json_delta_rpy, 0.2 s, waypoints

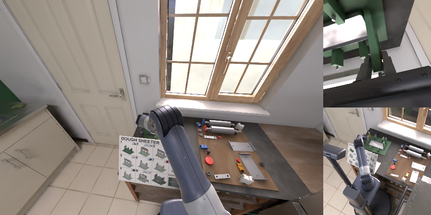R 640 340 151, 66 3 -75, -4 100 0, 25. Base. Camera 27 164 798, 78 8 -61, 10 -99 0

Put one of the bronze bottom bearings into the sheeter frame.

{"arm": {"position": {"x": -0.1, "y": -0.1, "z": -28.1}, "rotation": {"roll": 0.0, "pitch": -0.1, "yaw": 0.0}, "grip": 0.12}, "base": {"forward": 0.1, "left": -0.1, "turn_left": 0.0}}
